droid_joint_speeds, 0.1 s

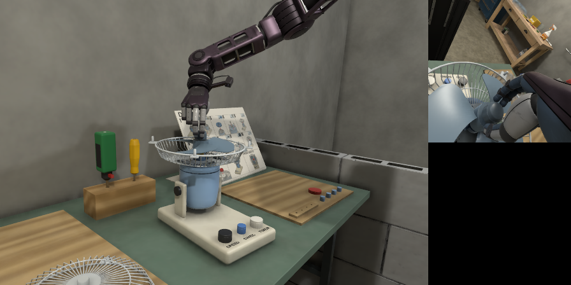R joints 60 45 -89 70 118 -66 -102, 444 -190 243, -1 2 -100, -37 93 2, 35, tips 13 16 104, 20 63 105, 6 63 105, -8 34 56, -18 33 50. Torso joints 912. Base. Camera 92 446 363, 43 -88 -20, -89 -45 4

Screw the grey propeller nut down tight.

[-0.01, 0.02, 0.00, 0.06, -0.01, 0.03, 0.02, 0.64, -0.002, 0.057, 0.000, 0.000, -0.049, 0.000, 0.000, -0.039, 0.000, 0.000, 0.000, 0.000, 0.000, 0.000, 0.000, 0.000, 0.000, 0.000, 0.00]
